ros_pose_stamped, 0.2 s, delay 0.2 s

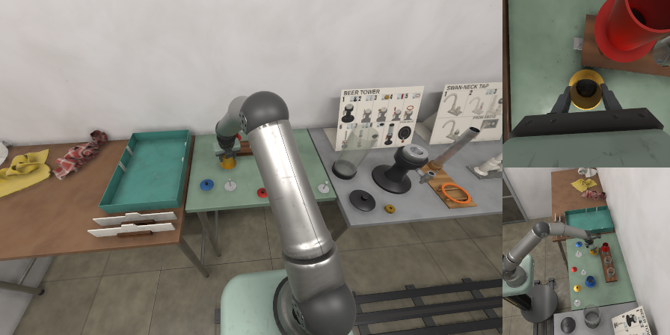R 654 196 47, 25 5 -97, 21 -98 0, 53. Base. Camera 9 143 725, 64 -6 -76, -9 -100 0
pose: {position: {x: 0.6540, y: 0.1965, z: 0.0468}, orientation: {x: -0.986, y: -0.106, z: -0.129, w: 0.014}}
gripper: {position: 0.0534}
base: {forward: 0.0000, left: 0.0000, turn_left: 0.000}

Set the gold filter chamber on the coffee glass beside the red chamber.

pose: {position: {x: 0.6552, y: 0.1956, z: 0.0889}, orientation: {x: -0.986, y: -0.101, z: -0.129, w: 0.013}}
gripper: {position: 0.0451}
base: {forward: 0.0000, left: -0.0001, turn_left: 0.000}
